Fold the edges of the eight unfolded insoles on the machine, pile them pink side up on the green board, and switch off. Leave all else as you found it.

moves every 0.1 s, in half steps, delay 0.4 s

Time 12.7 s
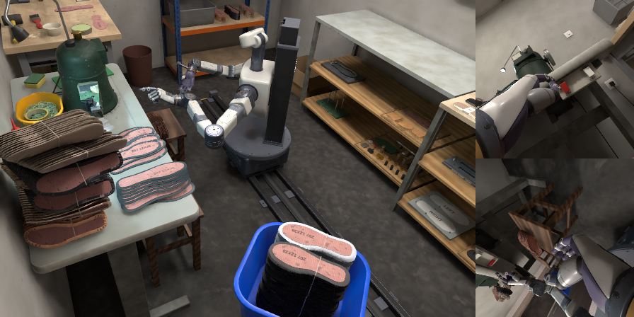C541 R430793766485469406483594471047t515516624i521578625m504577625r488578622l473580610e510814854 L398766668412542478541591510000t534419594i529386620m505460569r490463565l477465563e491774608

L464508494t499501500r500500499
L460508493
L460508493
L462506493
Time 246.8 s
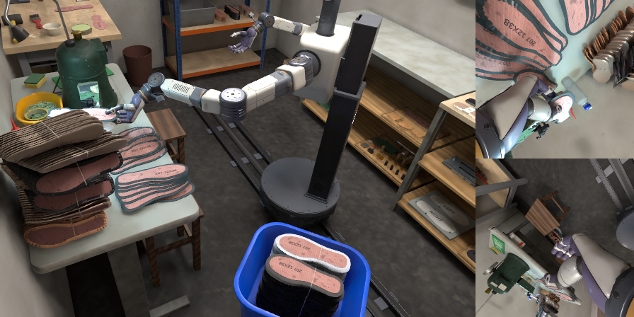C541 R506698717417498444491599510047t515516624i521578625m504577625r488578622l473580610e623698762 L396697532411485456507402519000t515462624i521446626m505448624r487451621l472450610e511676527

hold
hold
hold
hold
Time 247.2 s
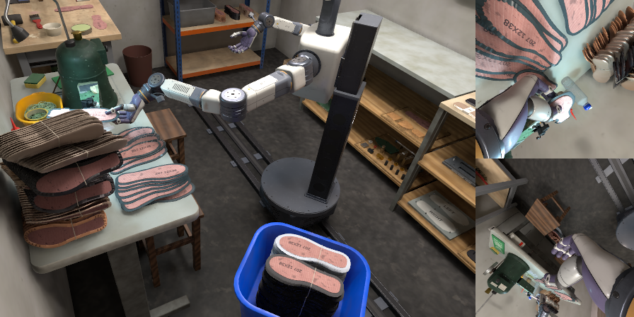C541 R506698717417498444491599510047t515516624i521578625m504578625r488578622l473580610e623698762 L396698532411485456507402519000t515462624i521446626m505448624r487451621l472450610e511675527

hold
hold
hold
hold
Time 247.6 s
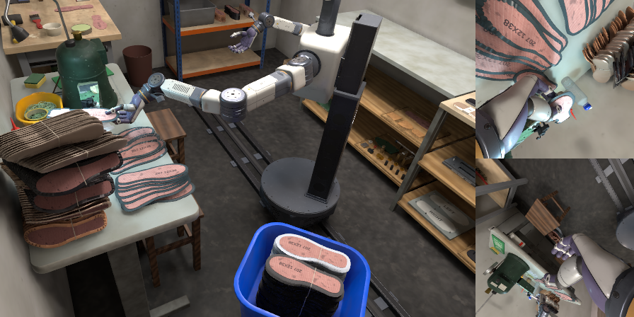C541 R506698717417498444491599510047t515516624i521578625m504577625r488578622l473580610e623698762 L396698532411485456507402519000t515462624i521446626m505448624r487451621l472450610e511675527

hold
hold
hold
hold
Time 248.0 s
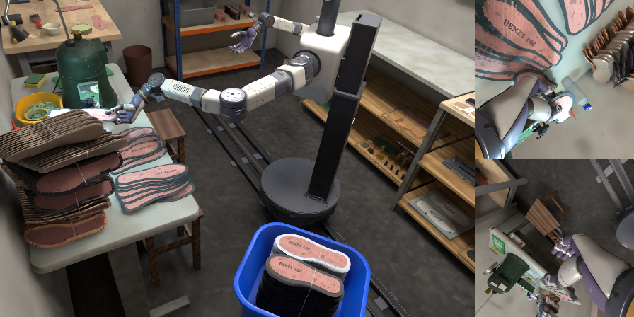C541 R506698717417498444491599510047t515516624i521578625m504577625r488578622l473580610e623698762 L396698532411485456507402519000t515462624i521446626m505448624r487451621l472450610e511675527

hold
hold
L499500510
L495500520
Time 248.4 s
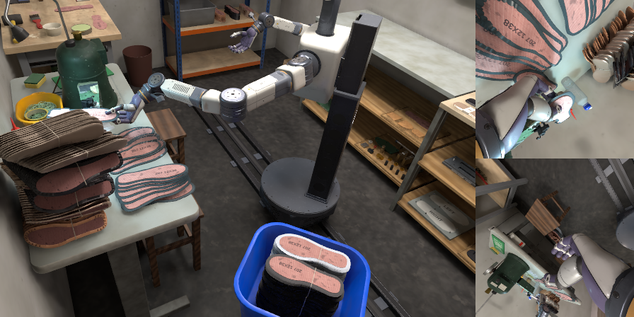C541 R506698717417498444491599510047t515516624i521578625m504578625r488578622l473580610e623698762 L396698532411485456507402519000t515462624i521446626m505448624r487451621l472450610e511675527

L496498518500502500500
hold
L502504501t500488496m500503498r501500500
L500508500
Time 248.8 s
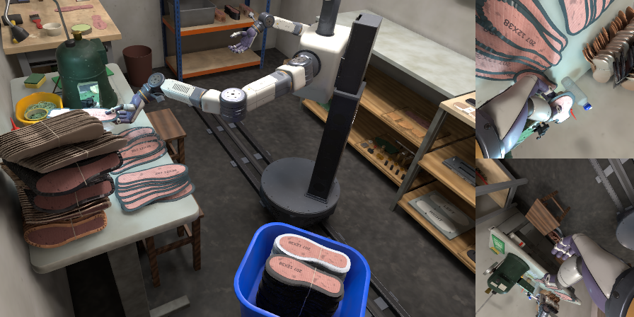C541 R506698717417498444491599511047t515516624i521578625m504577625r488578622l473580610e623698762 L395698533411485456507402519000t515462624i521446626m505448624r487451621l472450610e510676528

L500510500
L499508502
L499506502
hold
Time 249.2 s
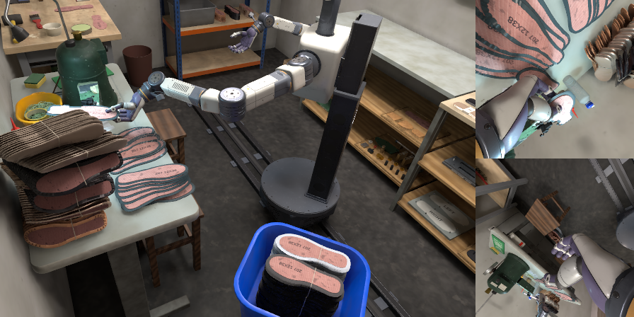C541 R506698717417498444491599510047t515516624i521578625m504578625r488578622l473580610e623698762 L395697535411485457507402519000t516461624i521446626m505448624r488451621l472450610e510676528

L500502500i500509497m500501500r499499500
hold
hold
hold
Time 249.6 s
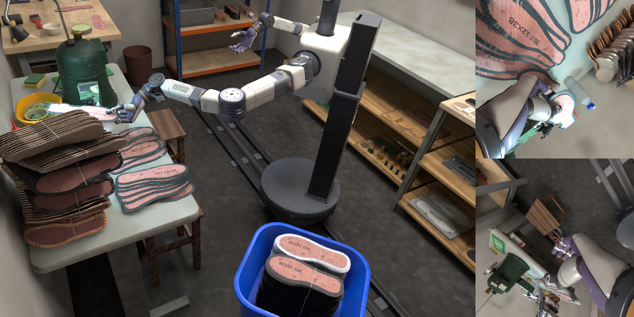C541 R506698717417498444491599510047t515516624i521578625m504578625r488578622l473580610e623698762 L395699535411485457507402519000t516461624i521446626m505449623r488451621l472450610e510676528

hold
Lt499488495i499507497m500502498
hold
hold
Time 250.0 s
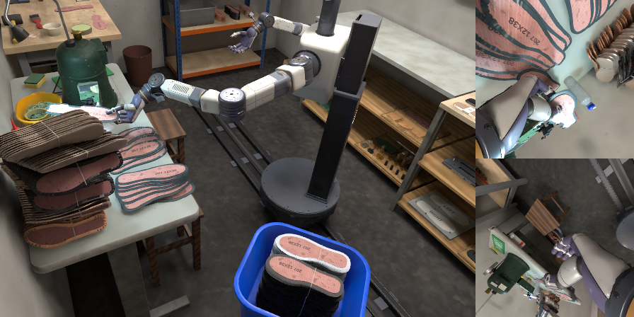C541 R506698717417498444491599510047t515516624i521578625m504578625r488578622l473580610e623698762 L395699535411485457507402519000t516461624i522446626m505448624r487450621l472450610e510676528

hold
hold
hold
hold
